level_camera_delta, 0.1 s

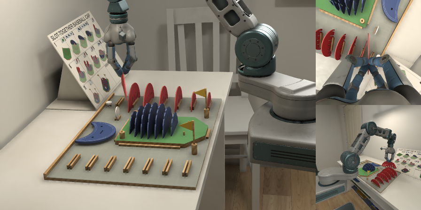R -144 516 1675, 0 100 0, -81 0 58, 4, tips 0 -11 157, 12 0 157, 0 12 156, -12 0 156. Base. Camera 1426, -2 36 93, 100 5 0

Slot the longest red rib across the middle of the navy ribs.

R515487468500482499496t500510494i482500490m500484491r514500491 B500500500
